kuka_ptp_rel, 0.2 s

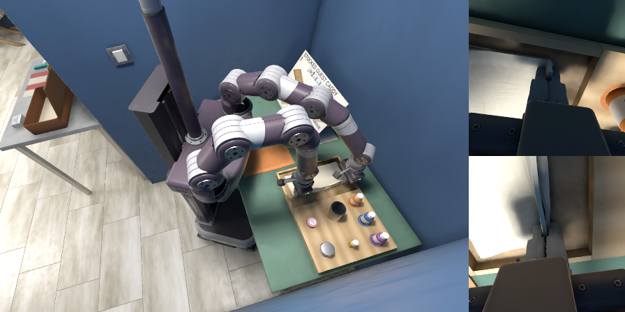R joints -25 36 43 89 -1 12 -4, 379 -40 33, 1 0 -100, 50 -86 0, 6. L joints -14 66 21 48 -1 45 45, 569 66 34, 0 1 -100, 50 -87 -1, 5. Torso joints 764. Base. Camera 275 -480 973, -20 51 -84, 96 25 -7

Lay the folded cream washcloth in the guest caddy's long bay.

R: PTP_REL {A1 0.65, A2 -0.49, A3 -0.01, A4 0.47, A5 2.45, A6 -0.23, A7 -3.14}
R: GRIP(40.5)
L: PTP_REL {A1 -0.18, A2 0.10, A3 -0.30, A4 -0.25, A5 0.05, A6 0.51, A7 0.24}
L: GRIP(39.7)
